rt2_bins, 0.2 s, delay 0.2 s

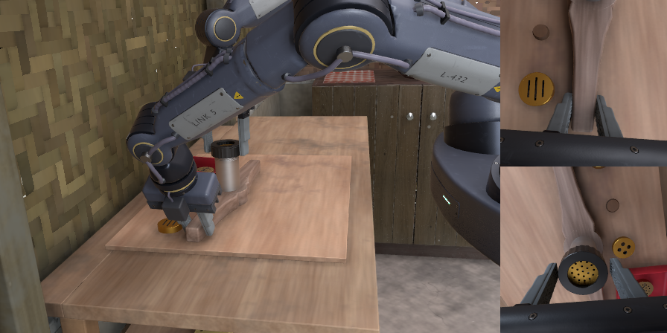R 566 -63 121, 0 0 -100, 95 -31 0, 67. L 590 96 26, -8 -50 -86, -99 16 0, 29. Base. Camera 378 867 390, 14 -94 -31, -99 -14 -5

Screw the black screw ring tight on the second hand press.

0 128 128 128 127 127 209 100 128 128 128 128 128 128 255 128 128 128
